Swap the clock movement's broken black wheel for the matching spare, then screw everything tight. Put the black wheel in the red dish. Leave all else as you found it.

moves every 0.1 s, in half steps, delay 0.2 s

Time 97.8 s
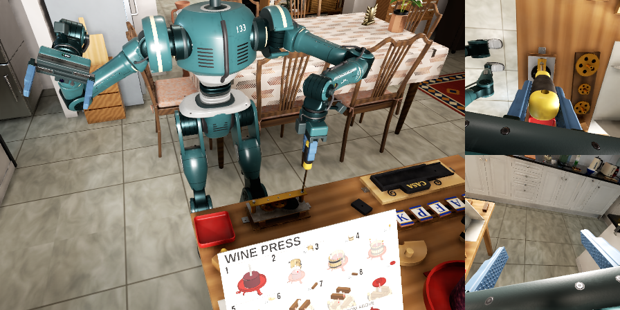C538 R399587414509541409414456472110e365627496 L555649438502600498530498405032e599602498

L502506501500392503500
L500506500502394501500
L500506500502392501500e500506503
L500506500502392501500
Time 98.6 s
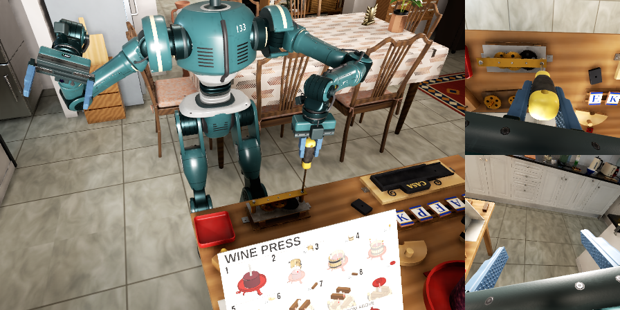C538 R399587414509541409414456472110e365627496 L555649438501600500598499518032e598605498

L500506500502392501500
L500506500502392501500
L500506500502392501500
L500506500502398501500
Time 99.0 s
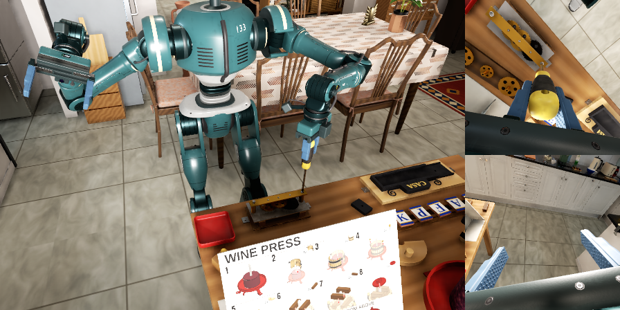C538 R399587414509541409414456472110e365627496 L555649438499600500550500587032e598608498

L499506502500420500500
L499506502500446500500e504502505
L499506502500474500500
L503506502500490503500
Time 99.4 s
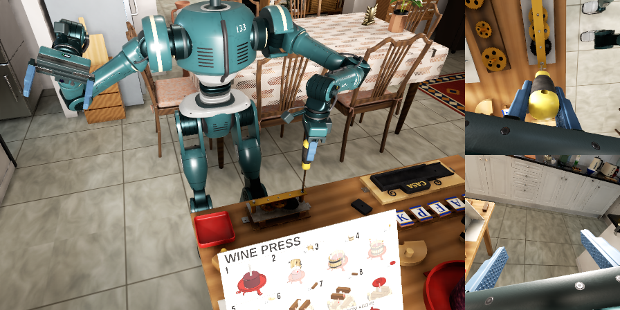C538 R399587414509541409414456472110e365627496 L555649438499600500495500600032e597609498

hold
L502506501
L497504500501502498500
L497496500501516498500
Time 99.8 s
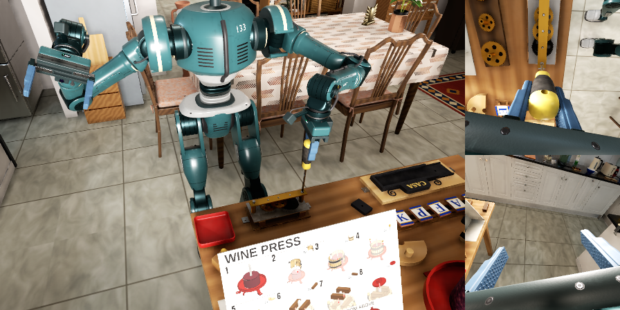C538 R399587414509541409414456472110e365627496 L555649438498600499491501600032e598609499

L503488500502534501500
L503486500502568501500
L500492500500596500500
L496498502498610499500
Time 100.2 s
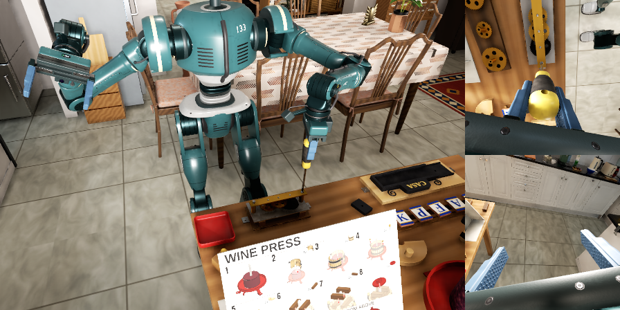C538 R399588414509541409414456472110e365627496 L556647438498600500508500600032e598608499

L498500499500614500500
L501500498500614500500e501484496
L501500498500614500500
L500498503498614499500
